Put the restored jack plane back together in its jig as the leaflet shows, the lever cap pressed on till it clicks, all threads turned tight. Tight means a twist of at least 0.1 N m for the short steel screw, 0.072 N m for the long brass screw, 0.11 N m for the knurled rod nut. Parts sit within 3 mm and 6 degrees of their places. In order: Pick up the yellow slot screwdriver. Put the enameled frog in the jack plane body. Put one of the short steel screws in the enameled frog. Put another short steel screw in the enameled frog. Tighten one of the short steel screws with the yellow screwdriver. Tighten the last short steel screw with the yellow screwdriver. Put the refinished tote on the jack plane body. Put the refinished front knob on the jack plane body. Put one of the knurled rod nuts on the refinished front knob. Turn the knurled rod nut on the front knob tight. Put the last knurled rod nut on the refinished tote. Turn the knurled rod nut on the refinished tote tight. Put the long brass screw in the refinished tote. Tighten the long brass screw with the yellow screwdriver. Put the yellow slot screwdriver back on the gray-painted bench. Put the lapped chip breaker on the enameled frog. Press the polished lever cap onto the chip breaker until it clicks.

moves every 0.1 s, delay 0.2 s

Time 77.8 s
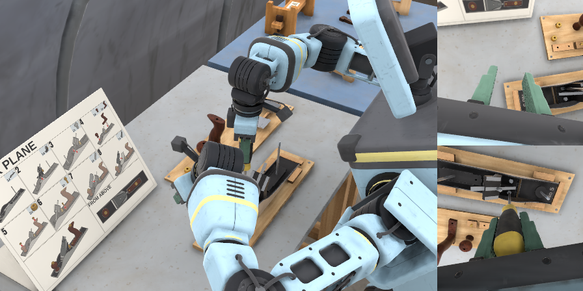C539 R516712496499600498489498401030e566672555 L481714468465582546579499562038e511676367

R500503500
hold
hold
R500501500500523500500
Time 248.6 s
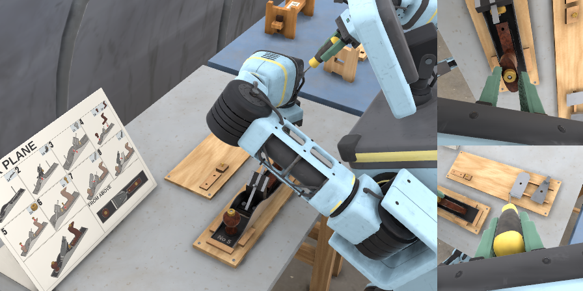C539 R571694583435576497496500600029e676683602 L538724526500600502444499583026e510651456

hold
L500500500500500500483
hold
hold
hold
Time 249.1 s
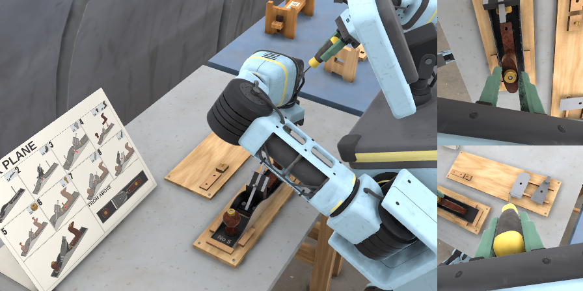C539 R571694583435576497496500600029e676683602 L538724526500600502440499580020e510650456

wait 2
L500500500500503500500
L500499500500515500500
L500499500500527500500
L500499500500532500500
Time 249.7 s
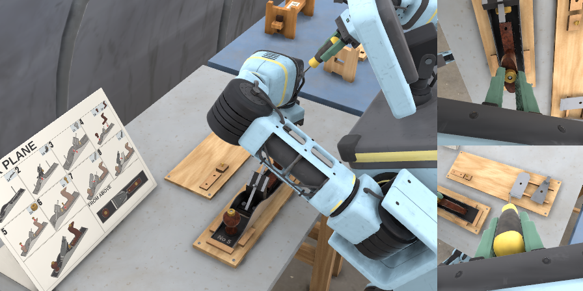C539 R571694583435576497496500600029e676683602 L538724526500600502441499581017e510650456

L500500500500533500500
L500500500500533500500
L500499500500532500500
L501499500500524500500
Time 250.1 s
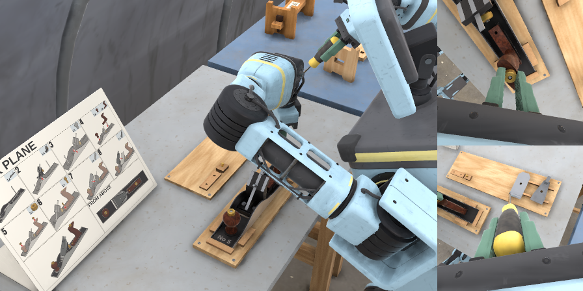C539 R571694583435576497496500600029e676683602 L538724526500600502482499598016e508654456

L501499500500516500500
L501499500500512500500
L500500500500498500500
hold
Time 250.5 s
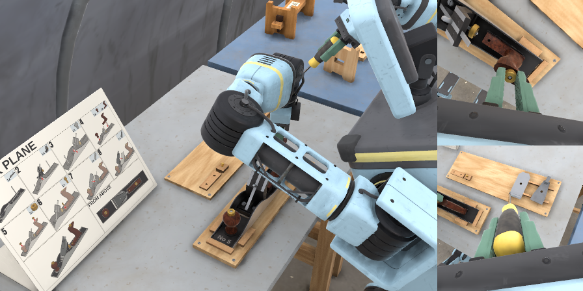C539 R571694583435576497496500600029e676683602 L538724526500600501518499598016e507657456

hold
hold
hold
L500500500500505500500
L500500500500510500500
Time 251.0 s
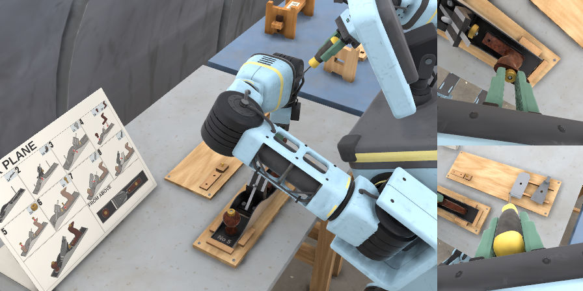C539 R571694583435576497496500600029e676683602 L538724526500600501517499599016e507657456

L500500500500509500500
hold
hold
L500500500500500500516
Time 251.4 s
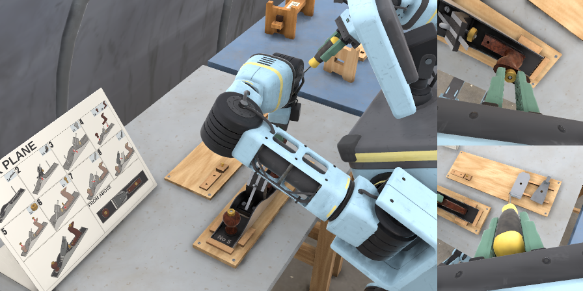C539 R571694583435576497496500600029e676683602 L538724526500600501526499597016e506658456

hold
hold
hold
L500499500
